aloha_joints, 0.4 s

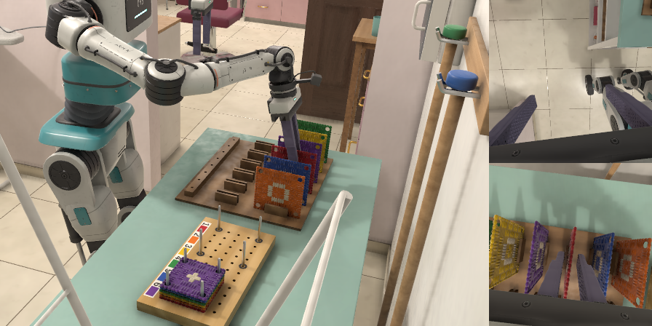R joints 75 26 -74 73 62 -86 54, 622 -177 118, 25 -5 -97, -17 -99 0, 24. L joints 94 98 -77 144 104 -101 47, 241 350 222, 0 0 -100, 0 -100 0, 128. Torso joints 393. Base. Camera 668 -1453 775, -12 87 -48, 98 17 6
[1.645, 1.713, -1.343, 2.507, 1.810, -1.756, 0.815, 1.00, 1.310, 0.454, -1.293, 1.269, 1.084, -1.500, 0.943, 0.19, 0.393, 0.000, 0.000, 0.000]

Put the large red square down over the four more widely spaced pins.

[1.645, 1.712, -1.343, 2.507, 1.810, -1.756, 0.815, 1.00, 1.309, 0.456, -1.292, 1.274, 1.084, -1.502, 0.944, 0.00, 0.393, 0.000, 0.000, 0.000]
